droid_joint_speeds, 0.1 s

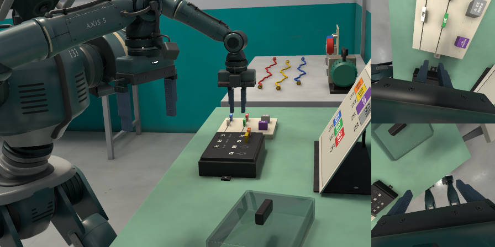R joints 107 13 -83 90 107 -101 79, 417 3 243, 0 0 -100, 0 -100 0, 110. L joints 32 128 -63 107 117 -61 97, 207 590 102, 0 0 -100, 90 44 0, 24. Torso joints 341. Base. Camera 1082 -652 486, -64 72 -27, 76 65 -6

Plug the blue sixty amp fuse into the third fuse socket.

[0.00, 0.00, 0.00, 0.00, 0.00, 0.00, 0.00, 0.00, 0.28, 0.04, -0.52, -0.56, 0.18, -0.09, -0.80, 0.79, 0.000, 0.000, 0.000, 0.00]
